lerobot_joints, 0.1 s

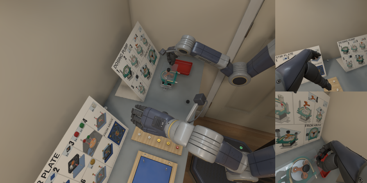R joints -5 31 -1 82 -31 -93 53, 564 -257 935, 0 1 -100, 57 -82 -1, 12, tips 15 34 124, 24 62 126, 6 60 125, -10 40 61, -21 40 55. L joints 12 25 6 116 31 -88 9, 522 193 1107, 30 -47 -83, -95 -11 -29, 96, tips 15 12 123, 21 -106 124, 4 -106 125, -13 -107 122, -28 -104 102. Torso joints 654. Base. Camera 416 454 1635, 30 -51 -81, -92 -38 -9
{"right_j1.pos": -4.7, "right_j2.pos": 31.3, "right_j3.pos": -0.6, "right_j4.pos": 81.9, "right_j5.pos": -31.0, "right_j6.pos": -92.5, "right_j7.pos": 53.4, "right_grip.pos": 13, "right_thumb_x.pos": 14.9, "right_thumb_y.pos": 33.7, "right_thumb_z.pos": 124.0, "right_index_x.pos": 23.8, "right_index_y.pos": 62.1, "right_index_z.pos": 125.8, "right_middle_x.pos": 6.1, "right_middle_y.pos": 59.6, "right_middle_z.pos": 124.6, "right_ring_x.pos": -9.8, "right_ring_y.pos": 39.8, "right_ring_z.pos": 61.4, "right_little_x.pos": -21.2, "right_little_y.pos": 39.7, "right_little_z.pos": 55.4, "left_j1.pos": 12.0, "left_j2.pos": 25.2, "left_j3.pos": 5.6, "left_j4.pos": 116.0, "left_j5.pos": 31.0, "left_j6.pos": -87.9, "left_j7.pos": 9.1, "left_grip.pos": 100, "left_thumb_x.pos": 15.0, "left_thumb_y.pos": 12.0, "left_thumb_z.pos": 123.1, "left_index_x.pos": 21.1, "left_index_y.pos": -105.6, "left_index_z.pos": 124.2, "left_middle_x.pos": 4.0, "left_middle_y.pos": -106.2, "left_middle_z.pos": 125.3, "left_ring_x.pos": -12.6, "left_ring_y.pos": -106.9, "left_ring_z.pos": 121.5, "left_little_x.pos": -28.1, "left_little_y.pos": -104.4, "left_little_z.pos": 102.2, "t1.pos": 653.8, "forward.pos": 0.0, "left.pos": 0.0, "turn_left.pos": 0.0}

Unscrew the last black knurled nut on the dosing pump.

{"right_j1.pos": 2.0, "right_j2.pos": 25.9, "right_j3.pos": -1.0, "right_j4.pos": 89.7, "right_j5.pos": -15.1, "right_j6.pos": -82.1, "right_j7.pos": 23.9, "right_grip.pos": 0, "right_thumb_x.pos": 16.0, "right_thumb_y.pos": 42.8, "right_thumb_z.pos": 121.2, "right_index_x.pos": 22.7, "right_index_y.pos": 55.8, "right_index_z.pos": 124.0, "right_middle_x.pos": 6.1, "right_middle_y.pos": 55.2, "right_middle_z.pos": 122.9, "right_ring_x.pos": -9.8, "right_ring_y.pos": 40.3, "right_ring_z.pos": 58.5, "right_little_x.pos": -21.2, "right_little_y.pos": 40.7, "right_little_z.pos": 53.4, "left_j1.pos": 12.0, "left_j2.pos": 25.2, "left_j3.pos": 5.6, "left_j4.pos": 115.9, "left_j5.pos": 31.0, "left_j6.pos": -87.8, "left_j7.pos": 9.0, "left_grip.pos": 100, "left_thumb_x.pos": 15.0, "left_thumb_y.pos": 11.9, "left_thumb_z.pos": 123.1, "left_index_x.pos": 21.1, "left_index_y.pos": -105.6, "left_index_z.pos": 124.2, "left_middle_x.pos": 4.0, "left_middle_y.pos": -106.2, "left_middle_z.pos": 125.3, "left_ring_x.pos": -12.6, "left_ring_y.pos": -106.9, "left_ring_z.pos": 121.5, "left_little_x.pos": -28.2, "left_little_y.pos": -104.4, "left_little_z.pos": 102.2, "t1.pos": 653.8, "forward.pos": 0.1, "left.pos": 0.1, "turn_left.pos": 0.0}
